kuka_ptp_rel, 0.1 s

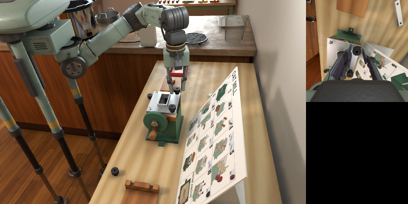R joints -27 116 81 86 -116 -100 -162, 711 -188 171, 0 0 -100, 99 13 0, 31. Torso joints 618. Base. Camera 750 -908 645, -15 79 -60, 99 12 -9

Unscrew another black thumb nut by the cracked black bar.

PTP_REL {A1 0.16, A2 -1.12, A3 -1.10, A4 0.19, A5 1.10, A6 -0.91, A7 11.58}
